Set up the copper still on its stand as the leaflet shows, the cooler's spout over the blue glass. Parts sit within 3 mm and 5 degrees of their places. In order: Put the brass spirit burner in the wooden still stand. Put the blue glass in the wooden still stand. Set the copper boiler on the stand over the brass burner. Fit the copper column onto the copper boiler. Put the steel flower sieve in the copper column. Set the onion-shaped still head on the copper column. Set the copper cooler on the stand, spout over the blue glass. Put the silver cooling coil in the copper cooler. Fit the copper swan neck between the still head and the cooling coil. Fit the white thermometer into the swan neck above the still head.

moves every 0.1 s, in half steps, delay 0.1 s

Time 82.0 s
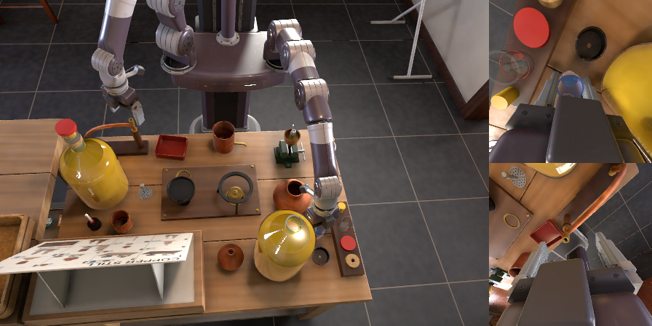C559 R415731433500600500413500549094e439626477 L576772351510597476408500460046e559690427

hold
hold
L500470500
L500440500500502500500
L498414504500506500500
L492400506500510500500
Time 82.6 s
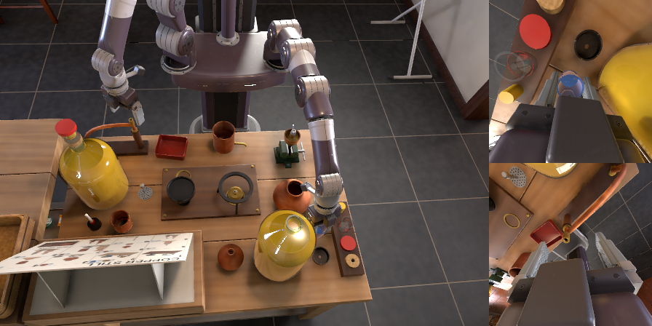C559 R415731433500600500413500549094e439626477 L576764350510597476408500461046e558682429

L482396510500514500500
L467402516501516502500
L446416523501518502500
L427432531500522500500
L414454537500526500500
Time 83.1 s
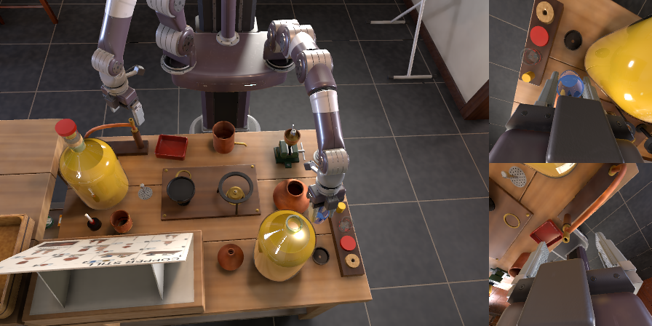C559 R415731433500600500413500549094e439626477 L568741353507596475404500473046e555667434

L406474543501528502500
L402488544501530502500
L399496544501530502500
L399498544501528502500
L400498545501526502500
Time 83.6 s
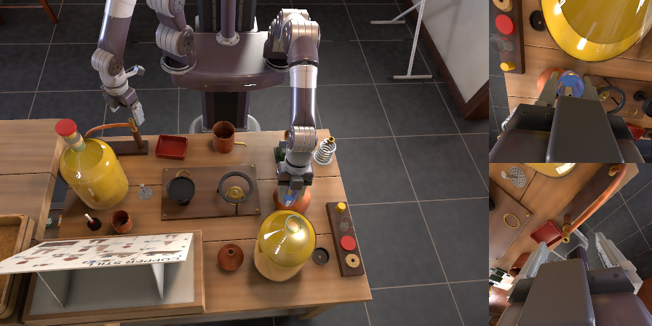C559 R414731433500600500413500549094e439626477 L540734365500596473400500502046e541651445

L402498544500524500500
L402500544500524500500
L400500542501524502500
L402498544501522502500
L402498544501514502500
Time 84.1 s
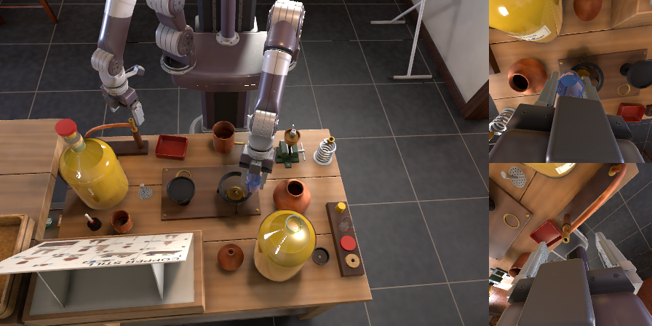C559 R414732433500600500413500549094e439626477 L515734375495596474403501523046e532647450

L402500544501506502500
L402500544500500500500
L403498543500494500500
L404500544501492502500
L406506543500492503500
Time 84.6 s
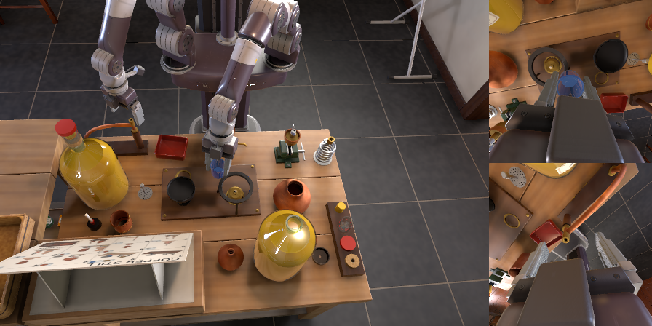C559 R414732433500600500413500549094e439626477 L485734388494597475403501526046e517647457

L411520539500492503500
L415538538501490502500
L430560531500484500500
L448578524498482501500
L468584518500480503500
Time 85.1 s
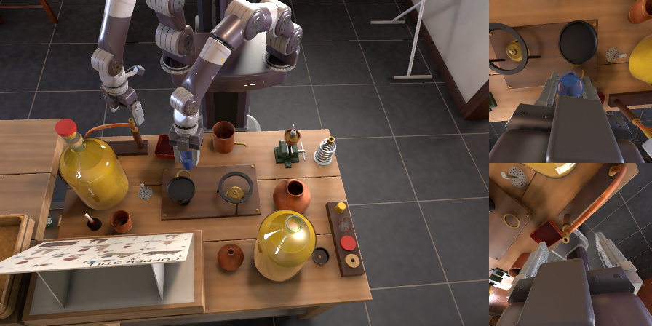C559 R414732433500600500413500549094e439626477 L464743396497597474401501516046e505654458

L486580511500478503500
L495566504498482501500
L500550503500488500500
L503530503
L504514502
